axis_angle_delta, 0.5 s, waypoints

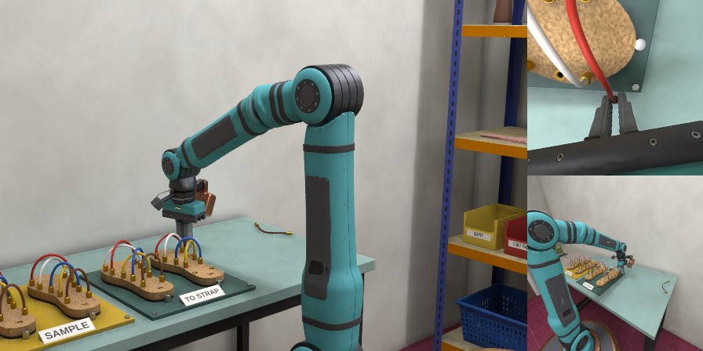R 590 30 43, 3 -5 -100, 94 34 1, 10. Camera -980 1003 627, 77 -61 -21, -62 -79 1

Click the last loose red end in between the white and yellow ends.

position: -6.8 2.3 4.6; rotation: 0.77 0.05 -0.64 44.2; gripper: 0.0
